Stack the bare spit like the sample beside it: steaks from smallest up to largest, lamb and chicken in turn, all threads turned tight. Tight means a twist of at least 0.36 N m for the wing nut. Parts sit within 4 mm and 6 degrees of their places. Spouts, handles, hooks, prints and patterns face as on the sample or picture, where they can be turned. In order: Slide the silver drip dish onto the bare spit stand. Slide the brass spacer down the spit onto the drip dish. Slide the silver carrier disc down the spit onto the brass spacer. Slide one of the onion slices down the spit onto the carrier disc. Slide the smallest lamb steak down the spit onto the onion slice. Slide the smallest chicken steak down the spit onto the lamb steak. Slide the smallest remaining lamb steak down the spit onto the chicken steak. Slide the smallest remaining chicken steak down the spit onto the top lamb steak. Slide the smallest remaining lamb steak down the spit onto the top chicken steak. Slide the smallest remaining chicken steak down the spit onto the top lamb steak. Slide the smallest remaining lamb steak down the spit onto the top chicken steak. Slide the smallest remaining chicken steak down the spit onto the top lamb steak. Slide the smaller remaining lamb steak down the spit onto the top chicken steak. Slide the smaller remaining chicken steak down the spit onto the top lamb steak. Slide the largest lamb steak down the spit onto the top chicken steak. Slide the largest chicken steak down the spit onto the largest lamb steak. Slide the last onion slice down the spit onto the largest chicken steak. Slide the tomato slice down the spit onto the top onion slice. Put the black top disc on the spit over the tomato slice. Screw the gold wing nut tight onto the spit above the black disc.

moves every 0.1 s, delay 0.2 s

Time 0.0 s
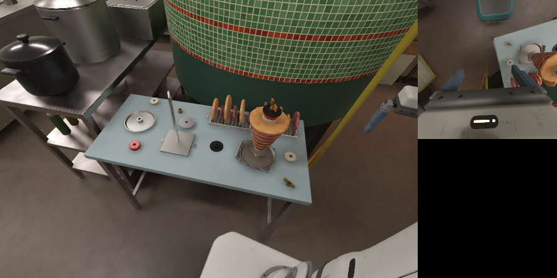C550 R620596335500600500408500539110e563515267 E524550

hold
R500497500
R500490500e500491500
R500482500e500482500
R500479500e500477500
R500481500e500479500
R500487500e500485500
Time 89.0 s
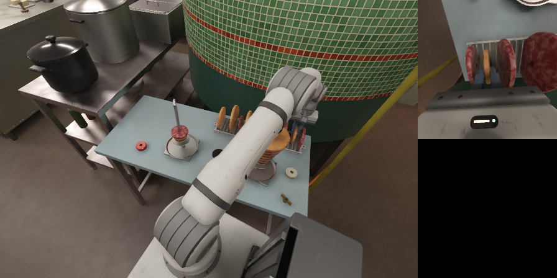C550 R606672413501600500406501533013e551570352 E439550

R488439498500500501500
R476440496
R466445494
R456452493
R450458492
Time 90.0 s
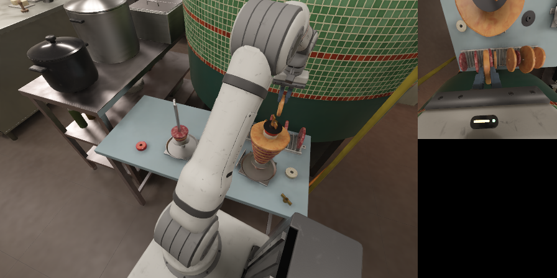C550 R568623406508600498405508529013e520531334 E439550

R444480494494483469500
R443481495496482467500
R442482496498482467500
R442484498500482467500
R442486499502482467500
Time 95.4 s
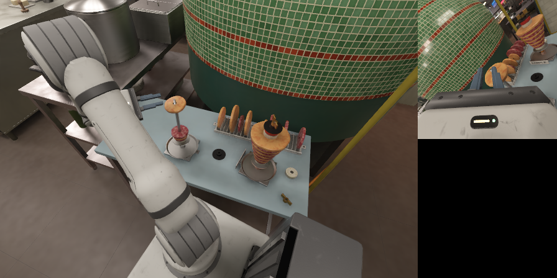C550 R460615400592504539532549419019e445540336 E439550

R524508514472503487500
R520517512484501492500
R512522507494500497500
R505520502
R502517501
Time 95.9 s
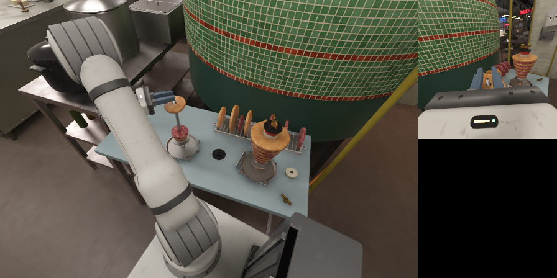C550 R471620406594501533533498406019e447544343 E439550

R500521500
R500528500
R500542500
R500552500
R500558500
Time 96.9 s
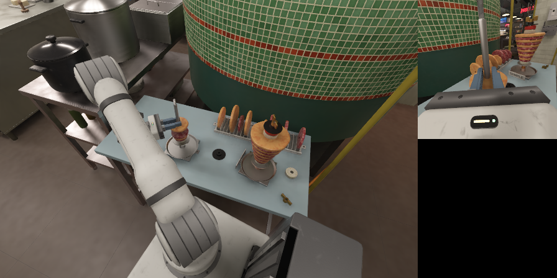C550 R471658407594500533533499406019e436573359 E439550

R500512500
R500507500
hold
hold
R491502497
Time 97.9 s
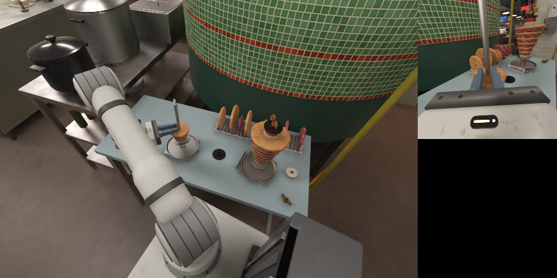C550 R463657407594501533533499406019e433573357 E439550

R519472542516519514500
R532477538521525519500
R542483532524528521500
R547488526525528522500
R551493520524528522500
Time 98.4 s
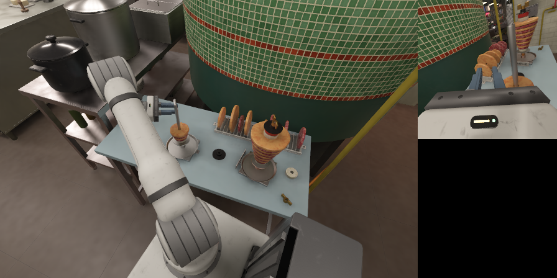C550 R473644426597523501493532405023e449570365 E439550

R554497516524529521500
R555501512524529521500
R555504510524528522500
R555505507524528522500
R555508505524529522500
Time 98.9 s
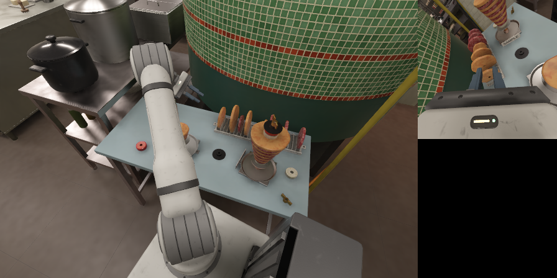C550 R502644434571565474433551446023e475562370 E439550

R554511503524529521500
R554513501524528521500
R553516500524528521500
R549519499523527520500
R536521499516519514500
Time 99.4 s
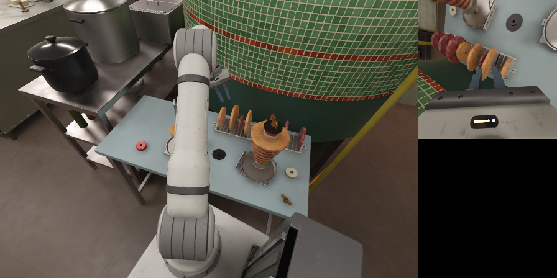C550 R530650436526595484404528510023e503553364 E439550

R521521499509510508500
R508514500504504503500
hold
R500500499
hold
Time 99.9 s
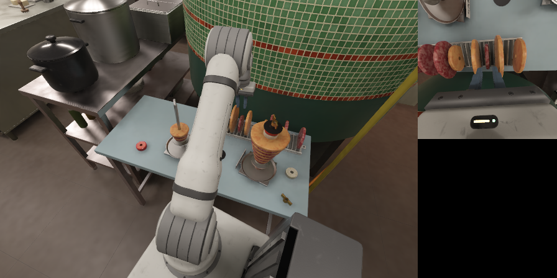C550 R541658436510599496406510533023e513553361 E439550

R500502500
R501510501500500501500
R502520501
R504529500
R504533499
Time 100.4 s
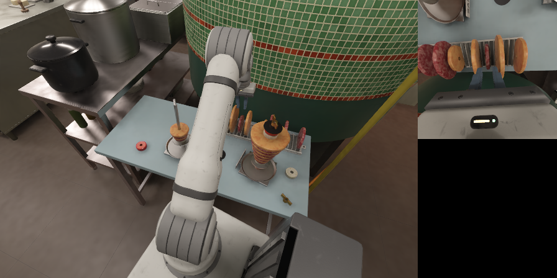C550 R542661436509600496406510532023e514555363 E439550

R503534499
R503530499
R502522499
R501514499500500500488
R501507500
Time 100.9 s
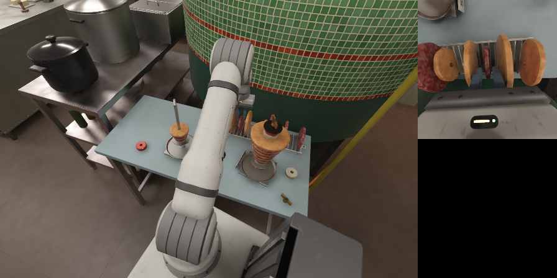C550 R543677435509600496406510532023e516563368 E439550

R501503500
hold
hold
hold
hold
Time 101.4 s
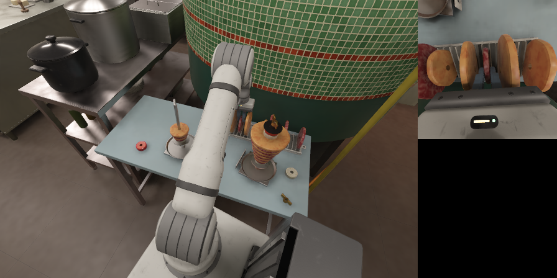C550 R544680436509600496406510532013e517565369 E439550

hold
hold
hold
R499500500
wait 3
R502488499501500503500
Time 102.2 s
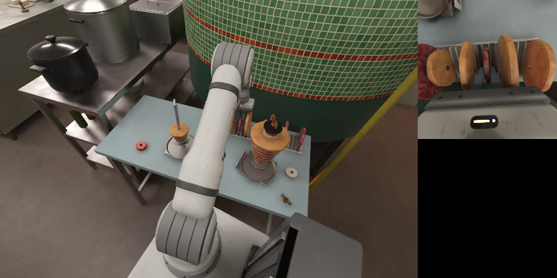C550 R543680436509600496406510532013e517565369 E439550

R503474498502500506500
R504460498503500506500
R503454499502500505500
R501448500501500503500
R499445500
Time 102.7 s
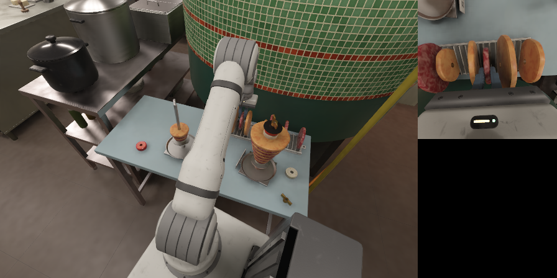C550 R544668435502600499405502532013e518556363 E439550

R492445498
R483447495499499497500
R470454489496493488500
R460461485493488478500
R454466483493484471500
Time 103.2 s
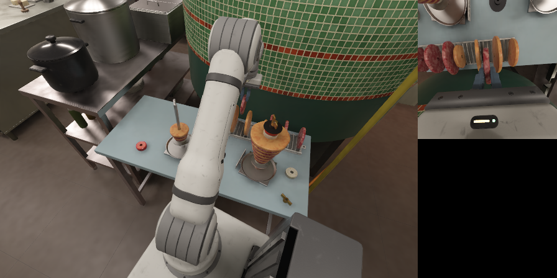C550 R540640433504600499405504531013e510542352 E439550

R453468483494482467500
R453469482496481466500
R452470483498481466500
R451471483501482465500
R449471483503482465500
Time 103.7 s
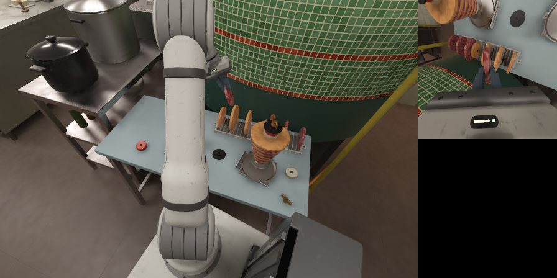C550 R513621423562579501422562497013e485530341 E439550

R448473482506481466500
R447476481508481467500
R446481480510482467500
R444488478512483469500
R446504477510487477500
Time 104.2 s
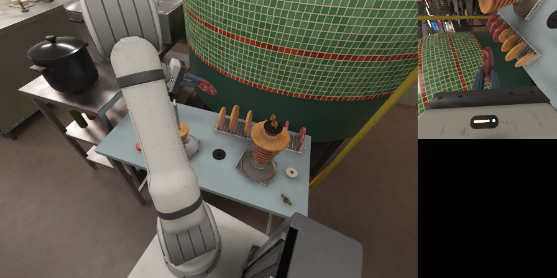C550 R489608414589532531470595489013e465529333 E439550

R451519477507492486500
R464526482503496493500
R477524488
R491515494
hold
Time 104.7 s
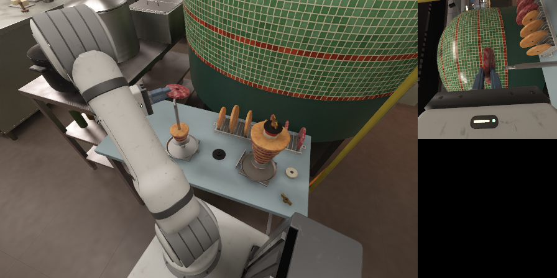C550 R463615402587499550502600500013e446538335 E439550

R501501500
hold
R500501500
R501507501
R501513501
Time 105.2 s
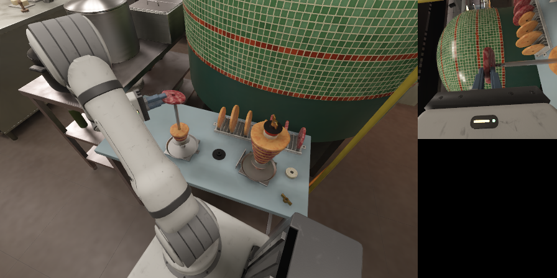C550 R462616402587499550501600499013e445540335 E439550

R501517500
R500520500
R500520500
R500520500500500500509
R500512500
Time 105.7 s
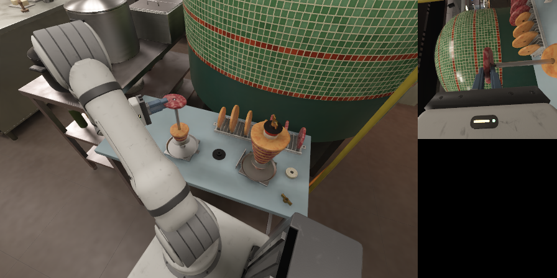C550 R462624402587499550501600499013e441545340 E439550

hold
R501501499
hold
R500500500
hold
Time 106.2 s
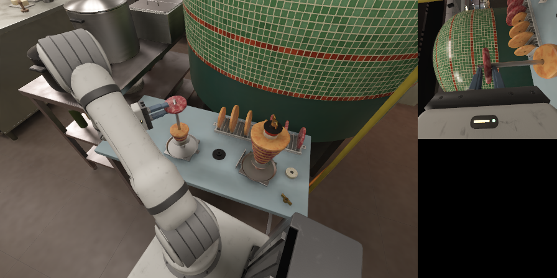C550 R462629402587499550501600499022e440547341 E439550

hold
hold
R491500494
R482498489499500500500
R478492488494501498500
R482485489487502494500
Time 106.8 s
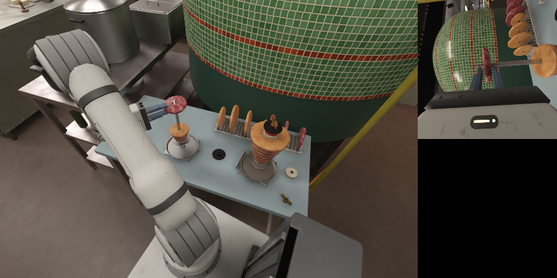C550 R459628400587500550501600499022e438547339 E439550

R491481494476502489500
R499479499467503486497
R505480502463504484500
R509483504462503483500
R511486506462503482500
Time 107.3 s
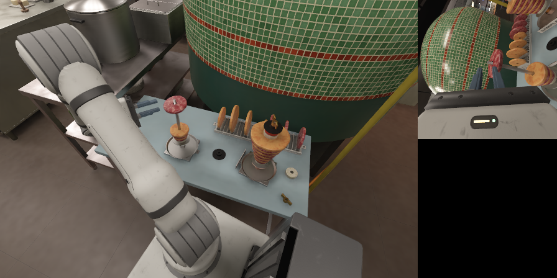C550 R455619397590504544519587454019e440542334 E439550

R513488507461503482500
R516492508461503483500
R519495510462503483500
R523502513466503485500
R525509514473503488500
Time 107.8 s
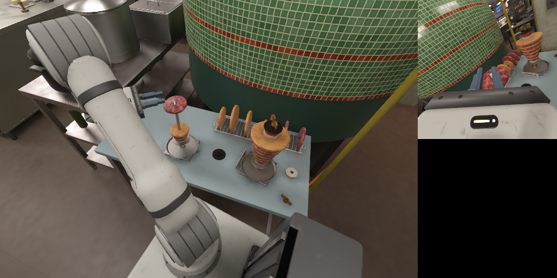C550 R462614401593503536534527410019e446540337 E439550

R520517511484501493500
R512522507
R505521503
R502518501
R500519500500500500500
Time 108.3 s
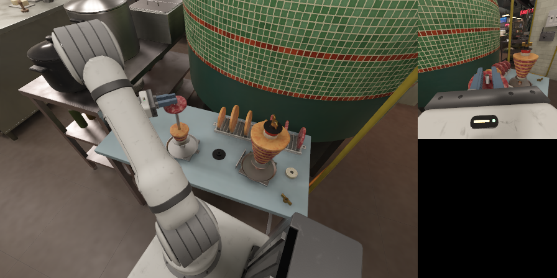C550 R471622406594502533533499406019e447546345 E439550

R500525499
R500539500
R500550500
R500555499
R500555499
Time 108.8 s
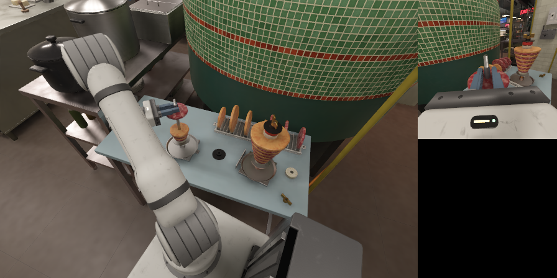C550 R471637407594500533533499406019e442556352 E439550

R500547499
R500536499
R500526499
R500520499
R500513499
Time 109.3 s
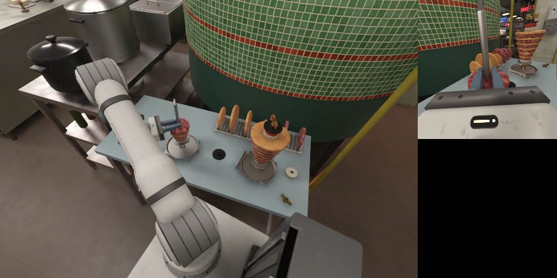C550 R471657407594500533533499406019e436572359 E439550

hold
hold
R490502496
R480496492
R469486487502502503500
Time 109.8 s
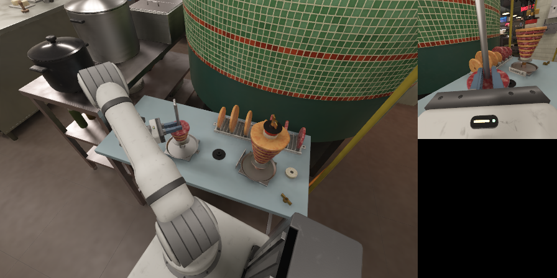C550 R468658406594501533533499406019e435573358 E439550

R468474484505506505507
R478460479509513510500
R490449476512518514500
R509444477515521516500
R527447481516522517500
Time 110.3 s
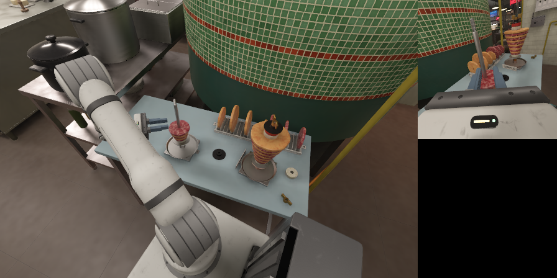C550 R458643396598511518517513402026e435559348 E439550

R541455488516522517500
R550463493516522517500
R556473498515523517500
R560481502515522517500
R561490507516522516500
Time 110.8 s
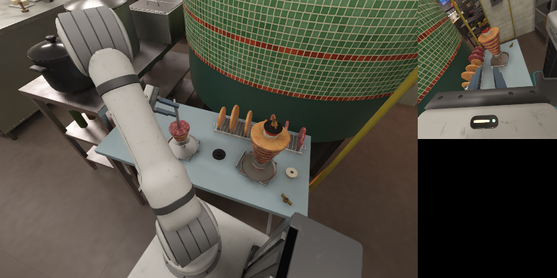C550 R479621391590541487470539413026e460535339 E439550

R561497510516522516500
R560504514516522517500
R560510516516521517500
R558515518516521516500
R556518520515521516500
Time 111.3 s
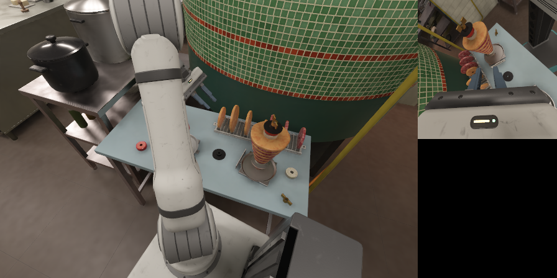C550 R514621397560575471424542451026e484527337 E439550

R555522522515521517500
R554525523516521517500
R552528524516521516500
R550531526516521516500
R548534527516521517500
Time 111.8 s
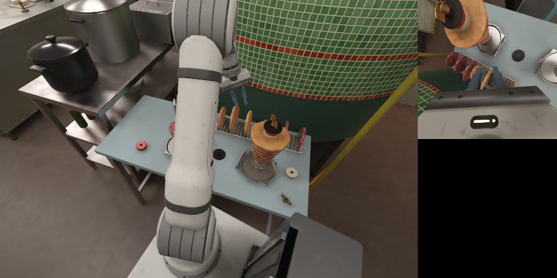C550 R540632408526594477404525492026e505533343 E439550

R547536527516521516500
R545539527514518514500
R540541526512515512500
R529538520508509507500
R518531513
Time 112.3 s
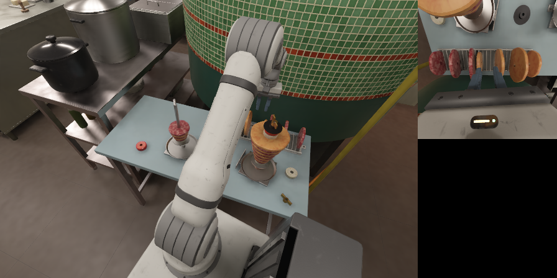C550 R564651423495600499405495530026e528549352 E439550

R507518506501500500500
hold
hold
hold
hold
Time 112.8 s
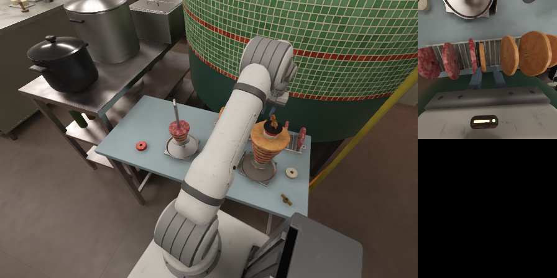C550 R570660426492600503406492532026e533556356 E439550

hold
R498506501499500498500
R498512501498500496500
R498514501
R500511500
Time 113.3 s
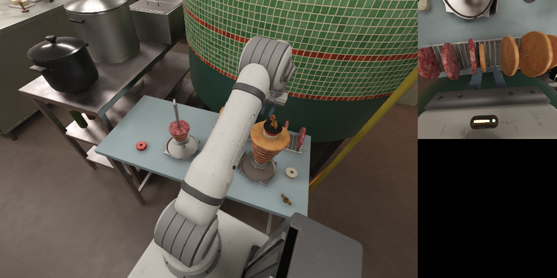C550 R569662426495600501405495532026e532557357 E439550

R506508497
R511507495
R509511497
R503516499
R499521501500500499500
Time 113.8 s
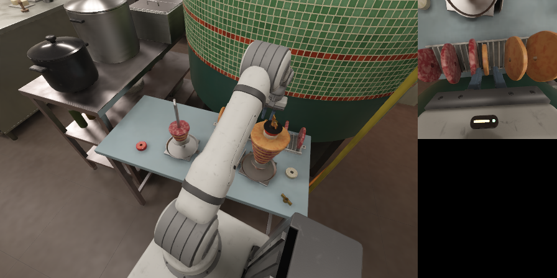C550 R572668425496600501405496532026e534560358 E439550

R499523500
R500518500
R500513500500500500485
R499507500
R499503500
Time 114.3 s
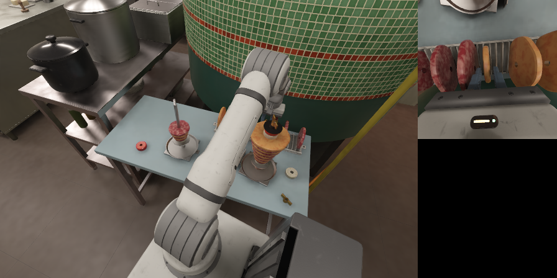C550 R572678425497600501405497532022e536565360 E439550

hold
hold
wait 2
R499488500500500499500
R499474500499500498500
R499460501499500498500
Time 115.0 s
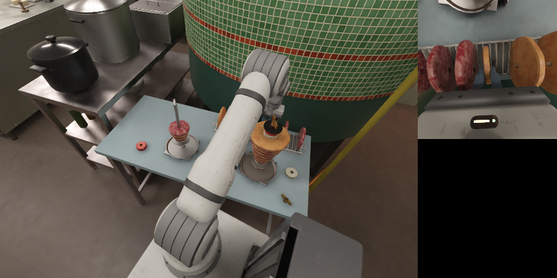C550 R572677425497600501405497532013e535564360 E439550

R497454500499500498500
R488451498499500498500
R476450494499498496500
R466453491497494490500
R460457489495491483500
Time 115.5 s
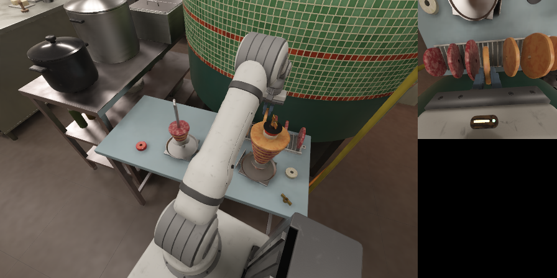C550 R566653424502600499405502531013e527550353 E439550

R457461488494488479500
R456462488495487477500
R455463488496487476500
R453465489497487475500
R452467489498486475500
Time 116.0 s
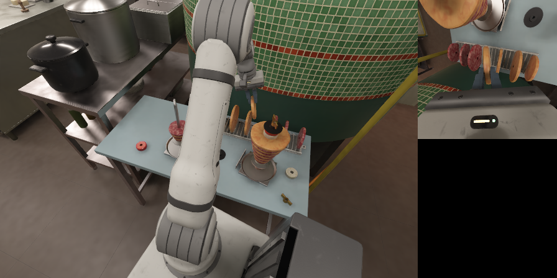C550 R544632417540592495409540510013e503532342 E439550

R451468489499486475500
R450469489500487476500
R448472490502487476500
R446475491503487476500
R444477491504487475500
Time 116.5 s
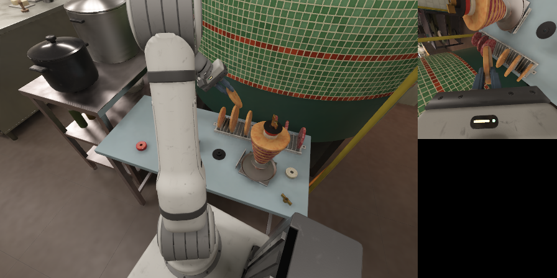C550 R518616411576564510436576490013e484524331 E439550

R443481490506487476500
R442486490507487476500
R441492490508487477500
R440499491509487478500
R442510490508489481500
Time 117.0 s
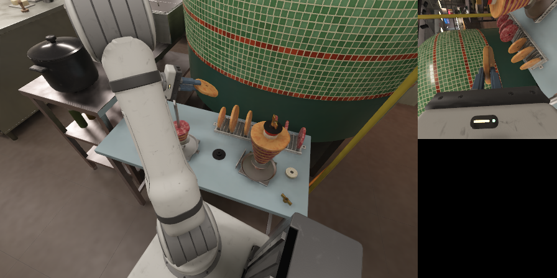C550 R487606406590524536478597490013e466526329 E439550

R447520490506492485500
R460524492504495492500
R474522495
R489513497
hold
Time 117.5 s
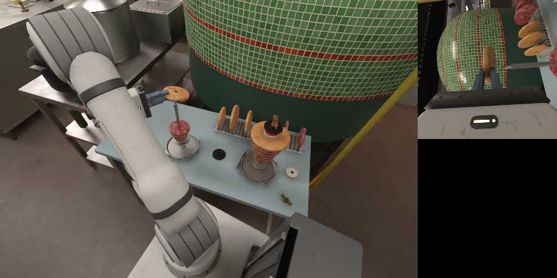C550 R463615402587500550501600499013e446538334 E439550

R501501500
hold
R501501500
R501507500
R501513500
